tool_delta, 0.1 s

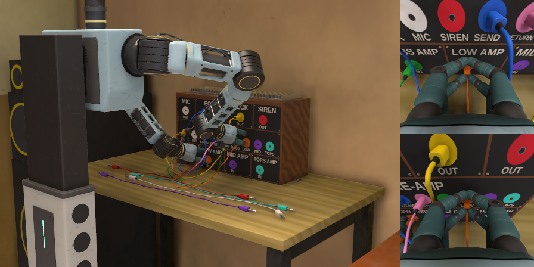R 149 355 1862, 62 32 71, 75 0 -66, 0, tips 19 -6 130, 19 4 132, -19 8 130, -19 -9 130. L 8 449 1988, 63 32 71, 75 0 -67, 0, tips 19 6 130, 19 -4 131, -19 -8 130, -19 9 130. Base. Camera 511, 0 18 98, 100 0 0

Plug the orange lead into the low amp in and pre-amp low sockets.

R499501501500502500522t500486501i500516500m500513502r500487501 L499499501500502500522t500514500i500484500m500487501r500513501 B501500500
